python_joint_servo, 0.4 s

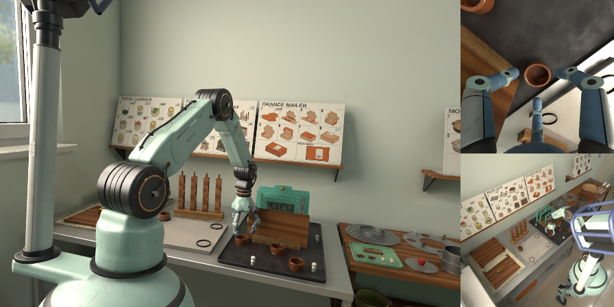R joints 15 46 91 2 39 -121, 525 -142 63, -1 0 -100, -26 97 0, 68, tips 0 -42 146, 36 21 146, -36 21 146. Torso joints 307. Base. Camera -548 -367 533, 96 26 -14, 27 -96 5
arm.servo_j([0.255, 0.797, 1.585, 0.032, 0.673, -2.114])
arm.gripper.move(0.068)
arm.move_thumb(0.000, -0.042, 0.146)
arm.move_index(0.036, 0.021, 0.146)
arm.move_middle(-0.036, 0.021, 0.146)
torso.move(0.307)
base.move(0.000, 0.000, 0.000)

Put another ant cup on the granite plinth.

arm.servo_j([0.251, 0.866, 1.572, 0.034, 0.615, -2.112])
arm.gripper.move(0.055)
arm.move_thumb(0.000, -0.036, 0.146)
arm.move_index(0.031, 0.018, 0.146)
arm.move_middle(-0.031, 0.018, 0.146)
